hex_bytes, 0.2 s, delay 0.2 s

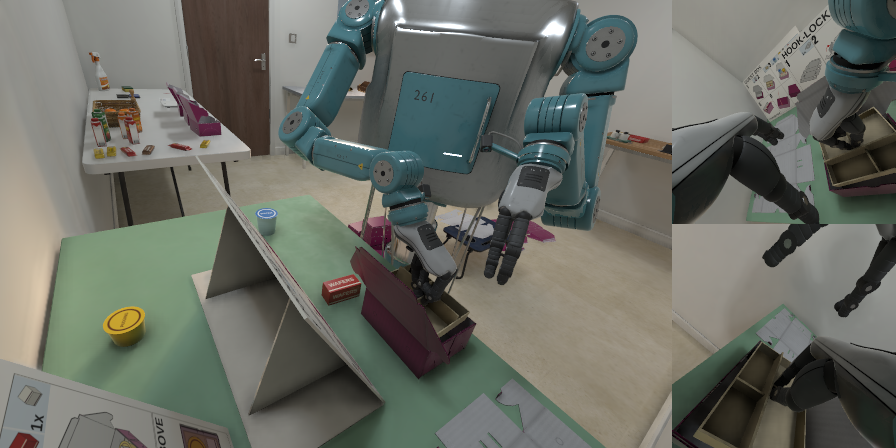R 190 367 397, 2 100 0, 54 -1 -84, 0, tips 15 39 124, 17 52 126, 7 44 67. L 275 253 378, 1 99 -10, 51 8 85, 96, tips 15 12 123, 21 -106 124, 4 -106 125. Base. Camera 465, 5 51 86, 99 -10 0

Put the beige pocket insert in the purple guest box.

7F87F092C7C480C862FFF8008008008008008008008008008008008008008008000008008008008008008008008008008017FB801
